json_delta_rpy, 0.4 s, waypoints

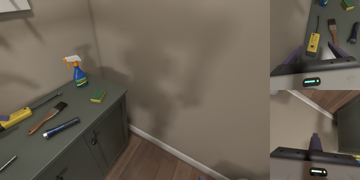R 328 -251 759, 79 0 -61, 0 100 0, 0. L 448 672 919, 59 -17 -79, -24 -97 2, 116. Base. Head 6 40. Camera 155 8 1366, 76 8 -64, 10 -100 0

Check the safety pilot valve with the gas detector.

{"left": {"position": {"x": 3.4, "y": 0.7, "z": -64.5}, "rotation": {"roll": 0.3, "pitch": -4.5, "yaw": -5.9}}, "base": {"forward": -0.1, "left": 0.0, "turn_left": 0.0}}
